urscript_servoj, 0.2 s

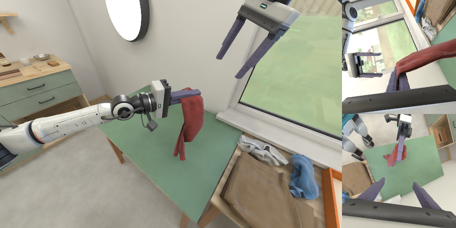R joints 108 31 -72 60 -79 105 -79, 577 -198 482, 15 29 -95, 90 36 25, 100. L joints 70 36 -79 103 -97 7 -106, 546 -92 385, 40 -91 -7, 10 12 -99, 4. Torso joints 393. Base. Head 0 41. Camera 154 0 630, 75 0 -66, 0 -100 0
servoj([1.8932, 0.5485, -1.2627, 1.0423, -1.3830, 1.8308, -1.3708]) # right
rq_move(56) # right
servoj([1.2294, 0.6270, -1.3740, 1.7989, -1.6996, 0.1262, -1.8508]) # left
rq_move(246) # left
set_torso([0.393])
set_base([0.000, 0.000, 0.0000])
set_head([0.0011, 0.7198])

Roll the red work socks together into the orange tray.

servoj([1.1770, 0.6200, -1.3177, 1.8001, -1.7235, 0.1446, -1.7035]) # left
rq_move(254) # left
